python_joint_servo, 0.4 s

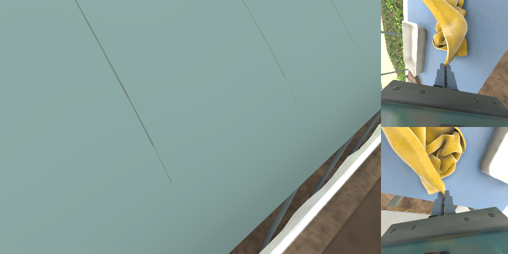R joints 98 34 -97 75 95 -75 -84, 603 -184 131, 21 13 -97, 80 55 25, 4. L joints 84 12 -90 118 39 -103 11, 445 -16 133, 72 2 -69, -69 -1 -72, 3. Torso joints 324. Base. Camera 1508 -115 1065, -58 48 -66, 62 78 2
right.servo_j([1.707, 0.601, -1.688, 1.301, 1.653, -1.312, -1.470])
right.gripper.move(0.004)
left.servo_j([1.474, 0.212, -1.567, 2.058, 0.686, -1.805, 0.183])
left.gripper.move(0.003)
torso.move(0.324)
base.move(0.000, 0.000, 0.000)

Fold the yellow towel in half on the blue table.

right.servo_j([1.772, 0.733, -1.639, 1.527, 1.589, -1.241, -1.273])
right.gripper.move(0.000)
left.servo_j([1.571, 0.296, -1.501, 2.112, 0.772, -1.818, 0.135])
left.gripper.move(0.000)
torso.move(0.329)
